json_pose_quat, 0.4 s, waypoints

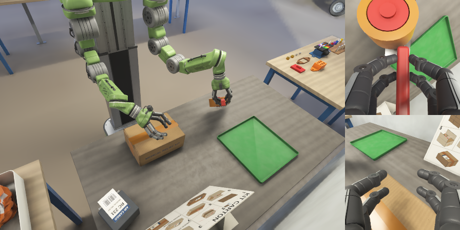R 616 -48 180, 66 59 -47, 67 -74 0, 52, tips 19 -34 146, 18 34 146, -18 35 147, -18 -34 146. L 608 333 191, 32 17 -93, 58 74 34, 15, tips 19 16 146, 18 -15 146, -18 -15 146, -18 16 146. Base. Camera 1091 -368 910, -54 41 -73, 54 84 7
{"right": {"position": [0.616, -0.048, 0.180], "rotation": [0.186, -0.799, -0.306, -0.483], "gripper": 0.052, "thumb": [0.019, -0.034, 0.146], "index": [0.018, 0.034, 0.146], "middle": [-0.018, 0.035, 0.147], "ring": [-0.018, -0.034, 0.146]}, "left": {"position": [0.608, 0.333, 0.191], "rotation": [0.122, 0.333, 0.925, 0.138], "gripper": 0.015, "thumb": [0.019, 0.016, 0.146], "index": [0.018, -0.015, 0.146], "middle": [-0.018, -0.015, 0.146], "ring": [-0.018, 0.016, 0.146]}, "base": [0.000, 0.000, 0.000]}

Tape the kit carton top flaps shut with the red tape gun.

{"right": {"position": [0.615, -0.049, 0.180], "rotation": [0.187, -0.799, -0.306, -0.482]}, "left": {"position": [0.601, 0.357, 0.118], "rotation": [-0.111, 0.550, 0.812, 0.161], "gripper": 0.001, "thumb": [0.019, -0.009, 0.134], "index": [0.017, 0.024, 0.120], "middle": [-0.019, 0.024, 0.120], "ring": [-0.019, -0.021, 0.125]}}
